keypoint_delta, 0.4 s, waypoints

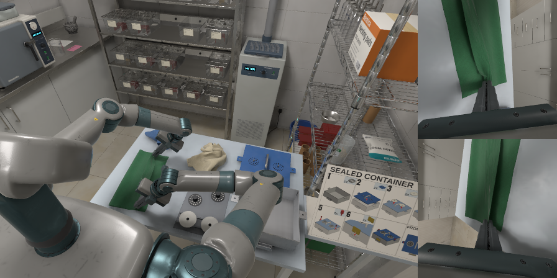R -284 883 547, -61 79 10, 78 62 -14, 2. L -259 884 847, -61 79 11, -77 -62 14, 2. Base. Camera 912, 1 68 74, 100 -2 0

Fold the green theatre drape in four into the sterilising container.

R508503498497496501504502500 L509503499496497501503502500 B500500500
